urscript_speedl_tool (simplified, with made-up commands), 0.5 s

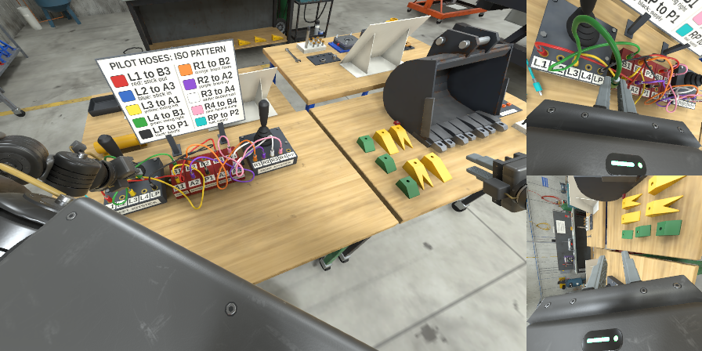R 521 389 327, 4 44 90, 42 81 -41, 27. L -391 495 379, -2 79 61, 89 -27 38, 13. Base. Head 25 53. Camera 694, 0 80 60, 100 0 0

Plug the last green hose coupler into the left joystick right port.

right: speedl(in_tool([0.000, 0.000, 0.000, 0.00, 0.00, 0.00]), a=5)
right: rq_move(192)
left: speedl(in_tool([-0.036, -0.084, 0.159, 0.28, 0.18, 0.37]), a=5)
left: rq_move(255)
set_base([0.000, 0.000, 0.000])
set_head([0.00, 0.00])
